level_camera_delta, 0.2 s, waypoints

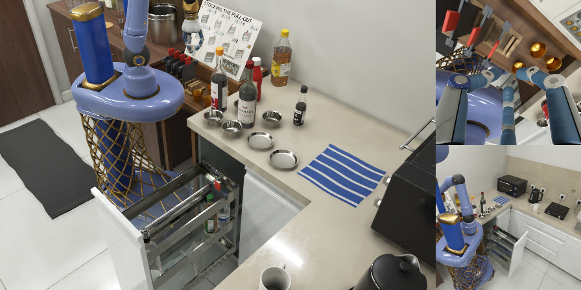R -119 832 1709, 0 100 0, 75 0 -66, 28, tips 0 -22 146, 19 11 146, -19 11 147. Base. Camera 1480, 0 65 76, 100 -1 0

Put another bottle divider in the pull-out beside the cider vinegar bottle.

R474533528501508501501t500500501i501500501m500500500 B500500500
